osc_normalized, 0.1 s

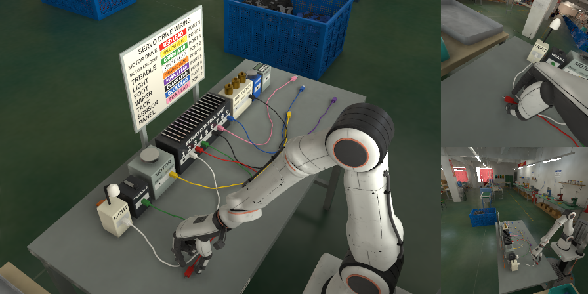R 512 103 35, -5 26 -96, 99 12 -2, 15, tips 21 41 177, 21 93 178, 9 62 105, -14 57 94, -30 55 84. Base. Camera 86 589 1095, 40 -62 -67, -85 -53 -1

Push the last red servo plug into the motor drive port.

[-0.001, 0.001, -0.023, 0.000, 0.000, 0.000, 0.87, 0.000, 0.007, 0.000, 0.004, -0.010, 0.000, 0.000, 0.000, 0.000, 0.000, 0.000, 0.000, 0.000, 0.000, 0.000, 0.000, 0.000, 0.000]
